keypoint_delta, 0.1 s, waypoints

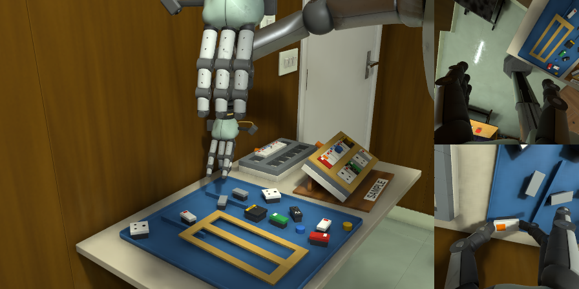R 17 515 1206, 0 100 -1, -33 -1 -94, 39, tips 0 -29 145, 23 89 140, 0 27 146, -23 89 139. L 22 142 583, 0 100 0, 28 0 96, 126, tips 0 76 145, 23 -74 147, 0 -74 147, -23 -74 147. Base. Camera 598, -1 35 94, 100 2 0

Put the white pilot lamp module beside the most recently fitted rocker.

R514489518491501488513501512t500519494i500501500m500471489r500498501 L501500500499500501499500501 B500500500
